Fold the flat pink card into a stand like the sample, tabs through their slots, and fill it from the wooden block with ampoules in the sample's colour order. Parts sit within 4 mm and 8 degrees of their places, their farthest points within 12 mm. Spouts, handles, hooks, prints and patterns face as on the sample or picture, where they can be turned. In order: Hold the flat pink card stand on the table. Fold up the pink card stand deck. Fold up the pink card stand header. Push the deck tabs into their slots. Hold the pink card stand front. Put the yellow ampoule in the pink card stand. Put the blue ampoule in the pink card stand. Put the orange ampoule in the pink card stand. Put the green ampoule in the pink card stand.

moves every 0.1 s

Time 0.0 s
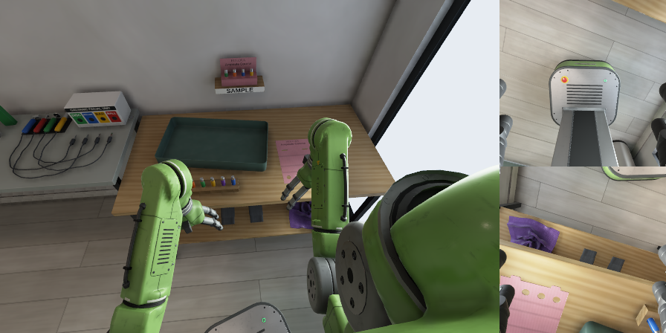C552 R542653342500600500408500460126t518426647i518574647m482574647r482426647e537618270 L456653311500600500592500540126t518574647i518426647m482426647r482574647e448613238

R500499499 L500499499t500499500i500501500m500501500r500499500
R495500501502497500500t500506500i500494500m500494500r500506500 L499500500t500494500i500506500m500506500r500494500
R489500505504493499500t500512500i500489500m500489500r500511500 L497501501501500500500t500488500i500512500m500512500r500488500
R482500509506489498500i500489500m500489500r500511500e498505499 L495501502501499500500t500489500i500512500m500512500r500488500
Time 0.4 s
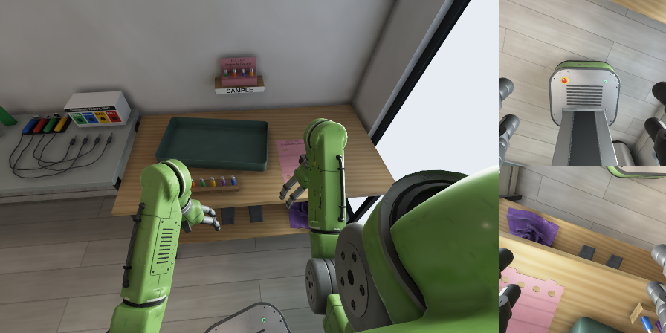C552 R539653344501600504411503454115t518435647i518565647m482565647r482435647e537620271 L455653312500600500592500540115t518565647i518435647m482435647r482565647e448614238

R477501512508485497500t500509499i500489499m500489499r500511499e497503496 L494501502501499501500t500491500i500511500m500511500r500489500
R474502511509484497500t500506500i500489500m500489500r500511500 L493503503501499501500t500494500i500511500m500511500r500489500
R474502508509484498500t500505500i500489500m500489500r500511500 L492503504502499501500t500495500i500511500m500511500r500489500
R474501505510483498500t500506500i500488500m500488500r500512500 L491503505502498501500t500495500i500511500m500511500r500489500
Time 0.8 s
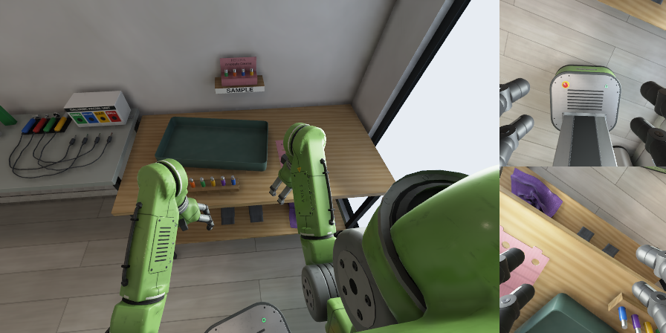C552 R528654349503599516425513435094t518443647i518553647m482553647r482447647e536622269 L452654314499600502591500542093t518557647i518448647m482448647r482552647e448615239

R474503502510483498500t500507500i500489500m500489500r500511500 L490504506502498501500t500493500i500511500m500511500r500489500
R473503498509483498500t500508500i500489500m500489500r500511500 L489504507503498501500t500492500i500511500m500511500r500489500
R472503494509483498500t500508500i500488500m500488500r500512500 L487504507503498501500t500492500i500511500m500511500r500489500
R472503489509484498500t500508500i500488500m500488500r500512500 L487504508503498501500t500491500i500512500m500512500r500488500
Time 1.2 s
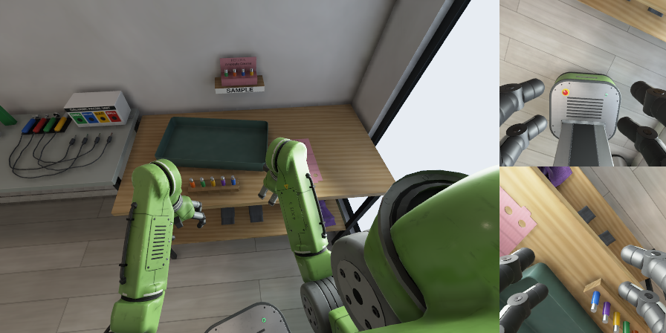C552 R516655349501595530444526421071t518452647i518539647m482539647r482461647e536627264 L447656317497600505589500545071t518548647i518460647m482460647r482540647e447617240

R472504484509484498500t500509500i500488500m500488500r500512500 L487505508503498502500t500491500i500512500m500512500r500488500
R471504479509484498500t500509500i500488500m500488500r500512500 L487505508503498502500t500491500i500512500m500512500r500488500
R471505474509483498500t500511500i500488500m500488500r500512500 L487505508503498501500t500490500i500513500m500513500r500487500
R471505471509483498500t500512500i500487500m500487500r500513500 L487505508503498501500t500488500i500511500m500511500r500489500
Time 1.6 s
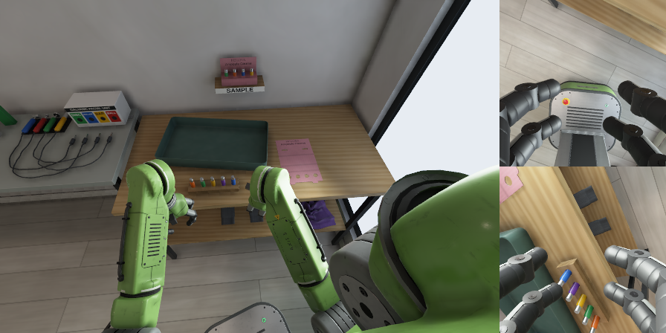C552 R505657341496591541463537415049t518462647i518527647m482527647r482473647e542630254 L442658321495600509588500547049t518538647i518473647m482473647r482527647e446619242

R470505469509483497500t500512500i500489500m500489500r500511500 L487505508503498502500t500488500i500506500m500506500r500494500
R470506469508483497500t500512500i500494500m500494500r500506500 L487505509503498502500t500487500i500504500m500504500r500496500
R470506470508484498500t500512500i500496500m500496500r500504500 L487505509502498501500t500496499i500508498m500508498r500492498
R470506469509483498500t500504499i500493498m500493498r500507498 L488505508502498501500t500486495i500522491m500522491r500478491
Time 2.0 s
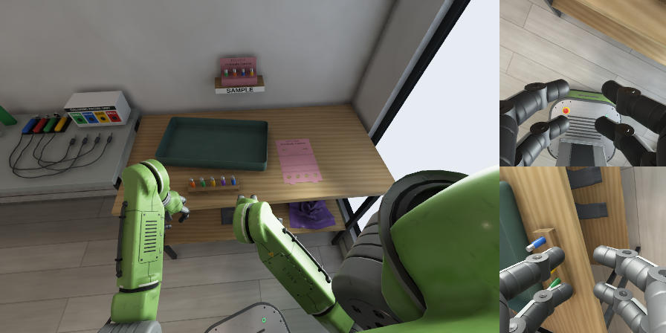C552 R490660327488585552489551415022t518479647i518517647m482517647r482483647e553631248 L436661326493599512587500550025t518524647i518483646m482483646r482517646e445621245

R470505469509483498500t500513495i500478491m500478491r500522491 L487504508503498502500t500496500i500499500m500499500r500501500
R470505469508483498500t500504500i500500499m500500499r500500499 L488504507503498502500t500491498i500508497m500508497r500492497
R470505469508483498500t500509497i500491496m500491496r500509496 L489504506503498501500t500503502i500488504m500488504r500512504
R470506469508483498500t500515495i500485492m500483491r500517491 L491503506502499501500
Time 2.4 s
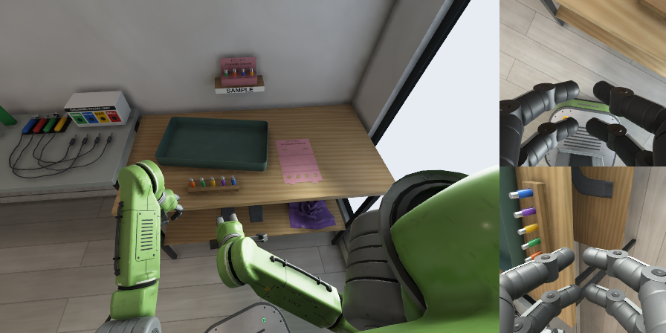C552 R477662314477578558512562422003t518487644i518507643m482507643r482493643e561632253 L431663329491598515585500553014t518517645i518487645m482487645r482513645e444623246

R469506469509483498500t500498502i500508503m500507503r500493503 L492503505502499501500
R470506470508483498500 L493502504
R471505471508484498500 L494502503501499501500
R476504475507486498500t500497501 L496501502501499501500
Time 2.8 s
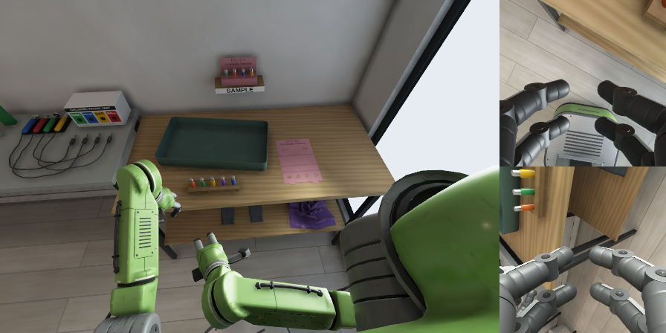C552 R464664302465571561531570436014t518484647i518515646m482515646r482485646e562633261 L428664332489598517584500554023t518520646i518481646m482481646r482519646e444623247

R481503481505489499500 L497501501
R489502488503493499500 L497500501501500500500
R496500494 L499500500
hold
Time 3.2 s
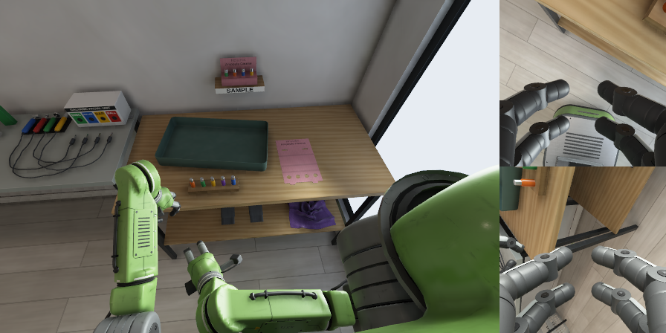C552 R460665298461569561538572442016t518484647i518516646m482516647r482484647e560634263 L427665332489598518584500554024t518520646i518480646m482480646r482520646e443623248

hold
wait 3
L500499498
hold
hold
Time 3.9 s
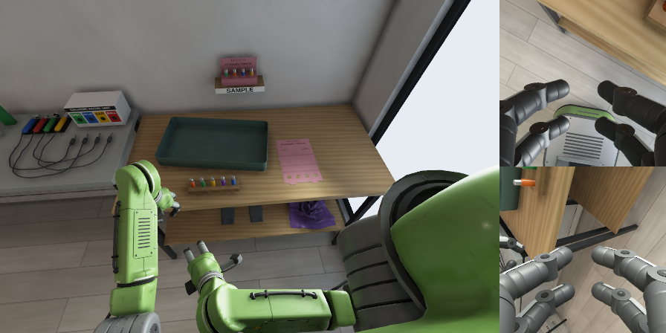C552 R460665298461569561538572442016t518484647i518516646m482516647r482484647e560634263 L427665332489598518584500554024t518520646i518480646m482480646r482520646e443624247

hold
B501497497
B504490491
B508480481
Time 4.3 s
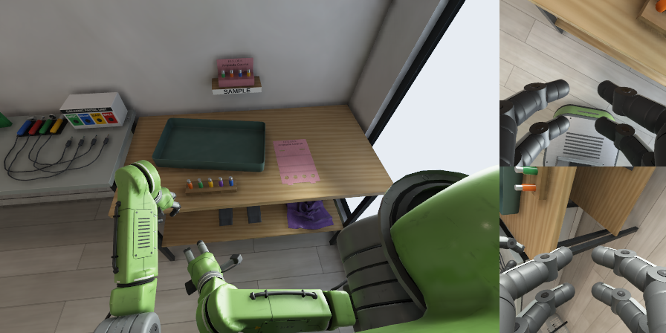C552 R461665299462569561538572442016t518484647i518516646m482516647r482484647e560634264 L428664333489598518584499554024t518520646i518480646m482480646r482520646e444624248

B512469472
R505500503 L505500503 B515459463
B518451457
B520445451
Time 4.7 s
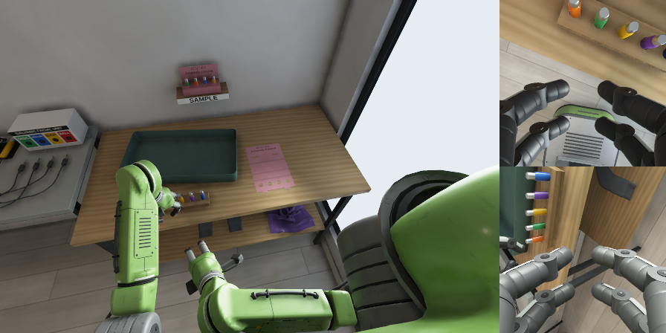C552 R461665298461569561537572442016t518484647i518516646m482516647r482484647e558634262 L428665332489598518584500554024t518520646i518480646m482480646r482520646e442624244

B521441447
B521438444
B522437443
B522438444
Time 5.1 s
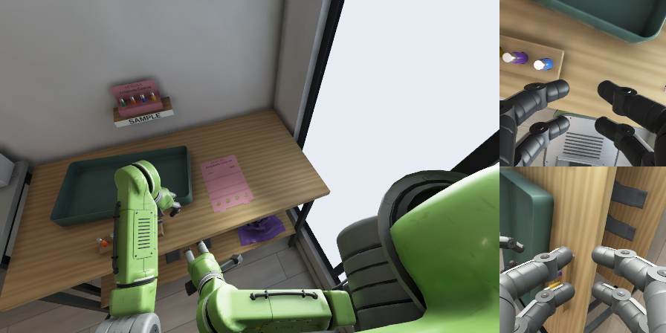C552 R460665298461569561538572442016t518484647i518516646m482516647r482484647e557634262 L427665332489598518584500554024t518520646i518480646m482480646r482520646e441624243

B521441446
B519446450
B517451455
B515459463
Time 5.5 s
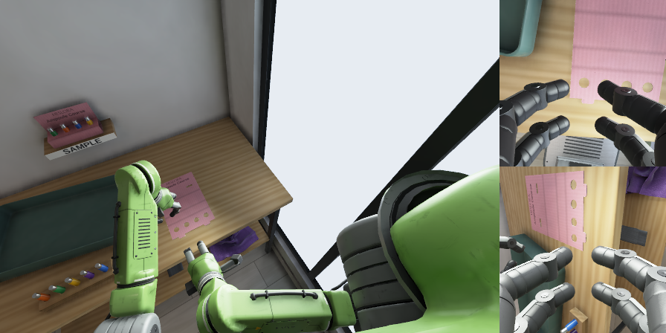C552 R460665297461569560537572441016t518484647i518516646m482516647r482484647e557634261 L427665331489598517584500554024t518520646i518480646m482480646r482520646e441623243

B512468471
B509478480
B505489489
hold
